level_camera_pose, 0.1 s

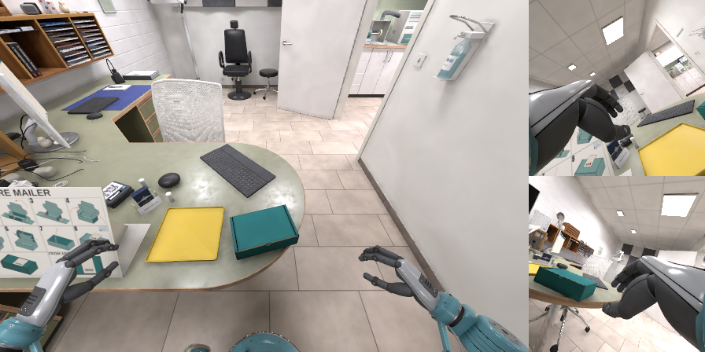R 277 509 169, -64 63 44, -19 -69 70, 34, tips 15 22 125, 21 72 126, 4 72 125. L -366 432 166, 27 60 76, -1 79 -62, 28, tips 15 -25 124, 21 -69 126, 4 -68 125. Base. Camera 1375, 0 70 72, 100 0 0
R569627292436563544481431570034t500500500i500500500m500500500 L408608292527560576499579438028t500500500i500500500m500500500 B500500500

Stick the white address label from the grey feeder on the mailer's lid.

R569627292436563544481431570035 Lt500499500i500501499 B481548499
